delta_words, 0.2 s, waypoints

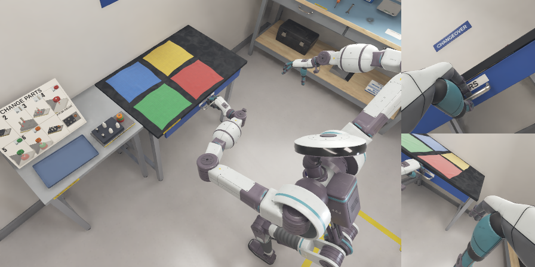R 681 1200 1220, 0 100 0, -75 0 66, 119, tips 21 -14 152, 30 130 154, 6 130 155. L 167 1407 1141, -53 70 47, 54 71 -46, 3, tips 22 -48 152, 29 -71 153, 6 -72 154. Base. Camera 2158, 6 84 54, 100 -7 0

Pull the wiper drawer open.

R right 0t500500500 L right 2 up 4 near 1 tipaway 0 close 3t503476490i500515494m500507497 B500500500
